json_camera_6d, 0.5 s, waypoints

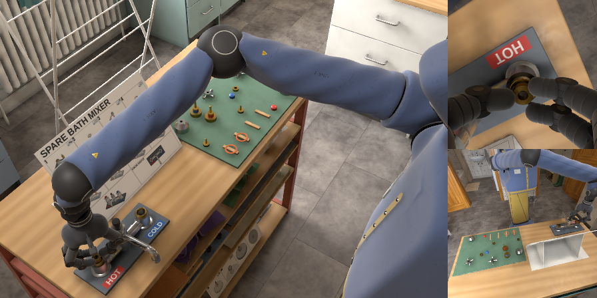R -338 287 1245, 1 68 74, -91 31 -27, 12, tips 0 -19 159, 15 15 160, -15 15 160. Base. Camera 1192, -1 -67 -74
{"arm": {"position": [-0.338, 0.287, 1.245], "rotation": [0.406, 0.668, -0.624, -0.914, 0.307, -0.265], "gripper": 0.012, "thumb": [0.000, -0.019, 0.159], "index": [0.015, 0.015, 0.160], "middle": [-0.015, 0.015, 0.160]}, "base": [0.000, 0.000, 0.000]}

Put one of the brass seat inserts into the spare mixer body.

{"arm": {"position": [-0.338, 0.289, 1.248], "rotation": [0.406, 0.668, -0.623, -0.914, 0.308, -0.265], "gripper": 0.000, "thumb": [0.000, -0.015, 0.156], "index": [0.015, 0.011, 0.158], "middle": [-0.015, 0.011, 0.158]}, "base": [0.000, 0.000, 0.000]}
